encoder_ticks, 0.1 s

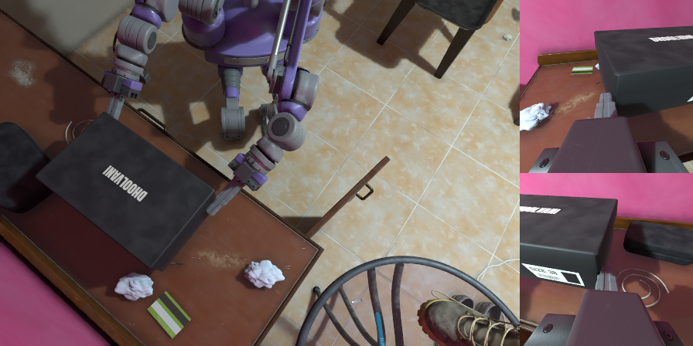R joints 29 -19 99 1 18 13, 440 -430 801, 73 -45 -50, -57 -82 -9, 0. L joints -20 27 87 60 35 -72, 666 -194 800, 51 -74 -43, -80 -60 7, 0. Torso joints 8. Camera 880 -154 1545, -36 10 -93, 14 99 5
2377,1832,3179,2062,2254,2192,0,1823,2354,3041,2727,2447,1231,0,8

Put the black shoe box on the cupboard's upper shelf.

2404,1840,3183,2275,2263,1964,1,1811,2312,3074,2725,2424,1252,0,8
